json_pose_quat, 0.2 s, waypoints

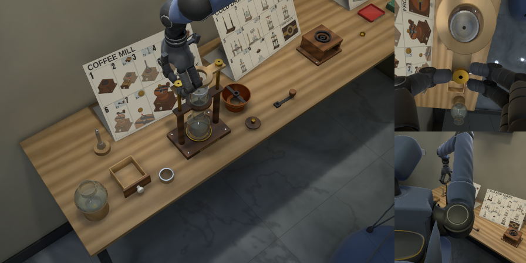R 970 -69 1097, 0 0 -100, -81 59 0, 25, tips 0 -25 158, 15 23 160, -15 23 160. Base. Camera 706 773 2059, 14 -58 -81, -97 -24 0
{"arm": {"position": [0.970, -0.069, 1.097], "rotation": [0.000, 0.455, -0.890, -0.003], "gripper": 0.025, "thumb": [0.000, -0.025, 0.158], "index": [0.015, 0.023, 0.160], "middle": [-0.015, 0.023, 0.160]}, "base": [0.000, 0.000, 0.000]}

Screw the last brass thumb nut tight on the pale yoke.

{"arm": {"position": [0.971, -0.069, 1.097], "rotation": [0.001, 0.634, -0.773, -0.003], "middle": [-0.015, 0.022, 0.160]}}
